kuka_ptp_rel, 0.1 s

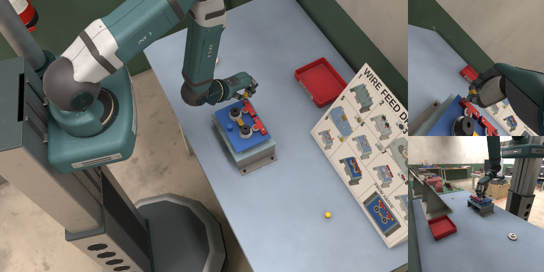R joints -21 67 130 -69 0, 451 170 1000, 25 10 -96, 90 35 27, 7, tips 16 34 124, 24 57 125, 6 56 125. Torso joints 937. Base. Camera 315 -617 2138, -1 51 -86, 98 -18 -12

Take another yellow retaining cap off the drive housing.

PTP_REL {A1 -1.87, A2 -1.41, A3 -1.53, A4 4.34, A5 0.35}
GRIP(0.0)
SET_thumb({thumb_x -0.2, thumb_y -1.2, thumb_z 1.1})
SET_middle({middle_x 0.3, middle_y 1.0, middle_z 1.0})
